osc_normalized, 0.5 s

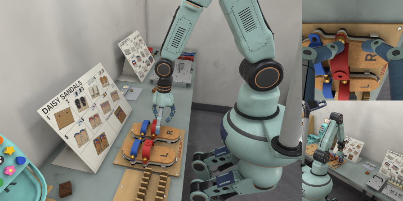R 317 80 61, 1 8 -100, -87 49 3, 91, tips 0 -24 146, 22 12 147, -96 56 128. Base. Camera 201 724 587, 21 -81 -54, -97 -24 -1

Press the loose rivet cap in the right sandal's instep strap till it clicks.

[0.018, -0.012, -0.057, 0.000, 0.000, 0.000, -0.32, 0.000, -0.031, 0.011, 0.000, 0.000, 0.000, 0.000, 0.000, 0.000, 0.000, 0.000, 0.000]
